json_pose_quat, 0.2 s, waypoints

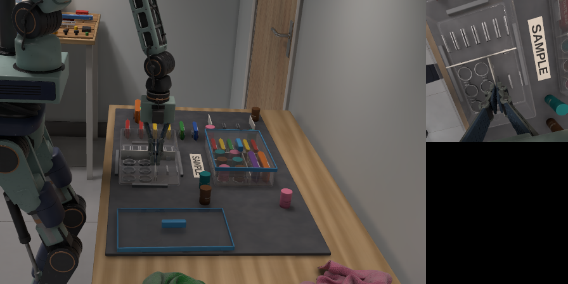R 378 -205 59, 0 0 -100, 100 0 0, 2. Base. Camera 298 -1783 822, 14 90 -41, 99 -12 8
{"arm": {"position": [0.378, -0.205, 0.059], "rotation": [0.000, 0.707, 0.707, -0.001], "gripper": 0.002}, "base": [0.000, 0.000, 0.000]}

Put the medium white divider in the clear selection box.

{"arm": {"position": [0.378, -0.205, 0.053], "rotation": [0.001, 0.707, 0.707, -0.001], "gripper": 0.000}}
